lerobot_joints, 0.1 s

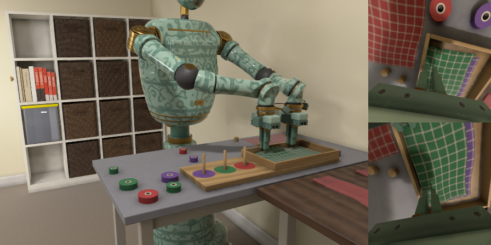R joints 67 2 -80 57 90 -99 10, 520 -12 839, 1 -1 -100, 97 -26 1, 8. L joints 58 13 -59 61 84 -107 -32, 548 127 836, -1 -1 -100, 97 -25 -1, 12. Torso joints 368. Base. Camera 1175 -952 1155, -75 63 -20, 64 76 -2
{"right_j1.pos": 66.8, "right_j2.pos": 2.0, "right_j3.pos": -79.5, "right_j4.pos": 56.9, "right_j5.pos": 90.3, "right_j6.pos": -98.7, "right_j7.pos": 9.9, "right_grip.pos": 8, "left_j1.pos": 58.2, "left_j2.pos": 13.2, "left_j3.pos": -58.7, "left_j4.pos": 61.0, "left_j5.pos": 83.8, "left_j6.pos": -107.3, "left_j7.pos": -32.2, "left_grip.pos": 10, "t1.pos": 368.1, "forward.pos": 0.0, "left.pos": 0.0, "turn_left.pos": 0.0}

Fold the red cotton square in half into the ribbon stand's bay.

{"right_j1.pos": 67.7, "right_j2.pos": 3.0, "right_j3.pos": -79.7, "right_j4.pos": 62.0, "right_j5.pos": 92.5, "right_j6.pos": -102.1, "right_j7.pos": 16.5, "right_grip.pos": 27, "left_j1.pos": 58.4, "left_j2.pos": 16.0, "left_j3.pos": -58.2, "left_j4.pos": 65.9, "left_j5.pos": 86.9, "left_j6.pos": -111.1, "left_j7.pos": -30.6, "left_grip.pos": 26, "t1.pos": 368.1, "forward.pos": -0.1, "left.pos": -0.1, "turn_left.pos": 0.0}
